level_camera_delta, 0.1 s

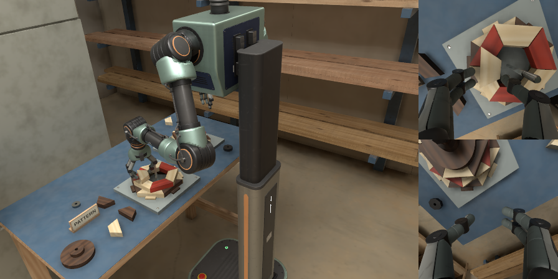R -49 701 1595, -1 100 0, -40 0 92, 48, tips 0 -33 146, 12 32 147, -12 32 147. L -320 779 1105, -8 98 18, 92 0 39, 45, tips 0 32 146, 12 -31 147, -12 -30 146. Base. Camera 883, -3 50 87, 100 6 0

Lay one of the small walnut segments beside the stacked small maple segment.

R500500500500500500501t500501500i500500500m500500500 L495494467493488495502t500501500i500499500m500499500 B500500500
